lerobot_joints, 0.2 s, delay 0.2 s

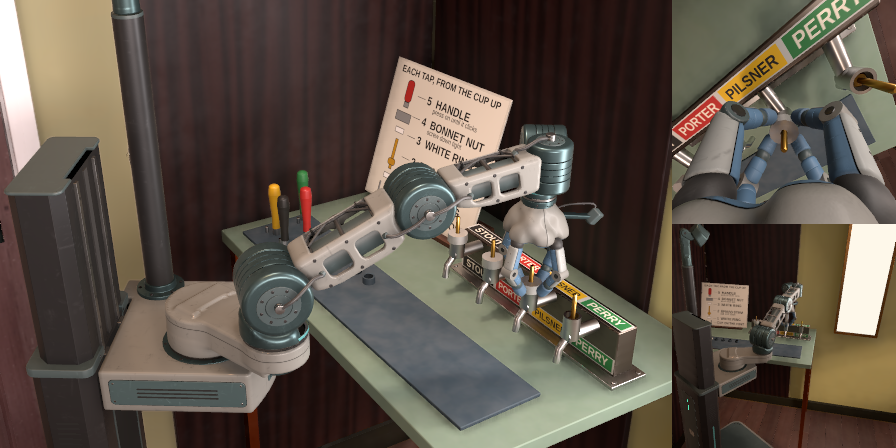R joints 37 -54 55 35 -72 90 -134, 622 104 133, 0 0 -100, -74 -67 0, 32, tips 0 -26 157, 26 0 157, 0 26 157, -26 0 157. Torso joints 567. Base. Camera 382 -1356 1011, -6 88 -46, 100 6 -2
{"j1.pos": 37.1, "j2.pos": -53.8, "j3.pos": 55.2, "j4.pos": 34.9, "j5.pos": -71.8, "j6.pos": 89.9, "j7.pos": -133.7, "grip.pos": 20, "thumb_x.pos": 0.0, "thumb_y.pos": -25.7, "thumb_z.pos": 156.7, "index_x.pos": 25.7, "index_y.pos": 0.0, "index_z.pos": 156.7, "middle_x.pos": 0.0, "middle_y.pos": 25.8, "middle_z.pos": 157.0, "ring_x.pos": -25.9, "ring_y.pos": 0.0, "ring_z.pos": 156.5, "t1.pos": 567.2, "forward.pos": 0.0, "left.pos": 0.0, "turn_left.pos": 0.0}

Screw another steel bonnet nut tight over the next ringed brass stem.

{"j1.pos": 42.6, "j2.pos": -61.4, "j3.pos": 54.9, "j4.pos": 35.4, "j5.pos": -57.3, "j6.pos": 89.8, "j7.pos": -106.5, "grip.pos": 11, "thumb_x.pos": 0.0, "thumb_y.pos": -15.6, "thumb_z.pos": 152.5, "index_x.pos": 10.3, "index_y.pos": 0.0, "index_z.pos": 150.2, "middle_x.pos": 0.0, "middle_y.pos": 9.3, "middle_z.pos": 150.1, "ring_x.pos": -11.2, "ring_y.pos": 0.0, "ring_z.pos": 150.1, "t1.pos": 567.4, "forward.pos": 0.0, "left.pos": 0.0, "turn_left.pos": 0.0}
